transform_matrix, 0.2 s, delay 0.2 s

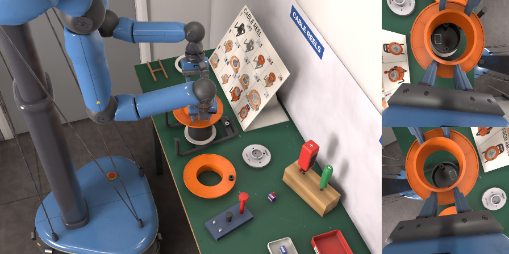R 412 -194 165, 7 34 -94, 98 -20 0, 40. L 436 -68 163, -8 -33 -94, -98 20 1, 41. Base. Camera 20 -1293 1496, 20 61 -77, 95 -31 0
right matrix: 0.188 0.980 0.070 0.412 0.920 -0.200 0.337 -0.194 0.344 0.002 -0.939 0.165; gripper: 0.040
left matrix: -0.183 -0.980 -0.079 0.436 -0.921 0.199 -0.334 -0.068 0.343 0.011 -0.939 0.163; gripper: 0.041
base: 0.000 0.000 0.000

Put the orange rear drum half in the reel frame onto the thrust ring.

right matrix: 0.254 0.962 0.100 0.411 0.900 -0.273 0.340 -0.208 0.355 0.004 -0.935 0.155
left matrix: -0.252 -0.963 -0.101 0.442 -0.899 0.271 -0.345 -0.094 0.359 0.004 -0.933 0.154; gripper: 0.040
